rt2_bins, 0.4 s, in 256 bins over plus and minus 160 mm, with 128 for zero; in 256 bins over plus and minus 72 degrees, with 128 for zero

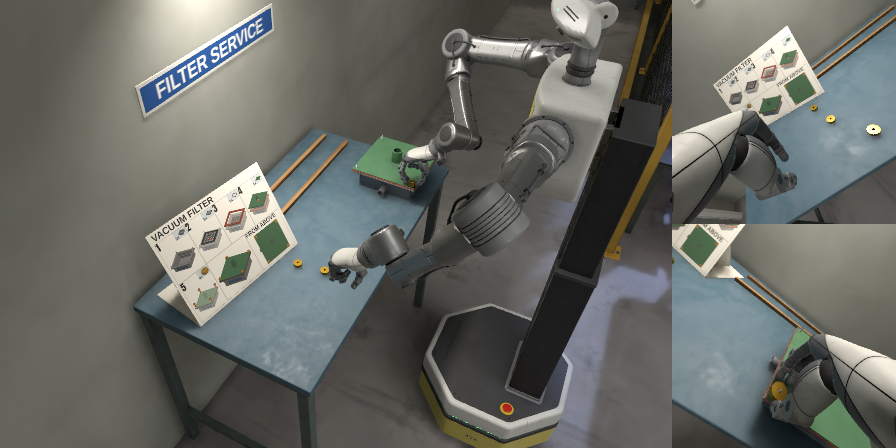R 458 -64 105, 0 0 -100, 100 1 0, 31, tips 15 27 134, 26 74 135, 7 74 135, -11 43 68. L 422 503 173, 0 0 -100, -100 0 0, 9, tips 16 -33 134, 16 -69 135, 7 -47 80, -11 -44 71. Base. Camera 10 1354 1250, 34 -65 -68, -88 -47 0

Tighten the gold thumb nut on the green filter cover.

0 128 128 127 128 128 129 202 129 130 128 128 125 128 128 125 128 128 128 129 128 128 128 128 128 128 232 128 128 128 128 128 128 128 128 128 128 128 128 128 128 128
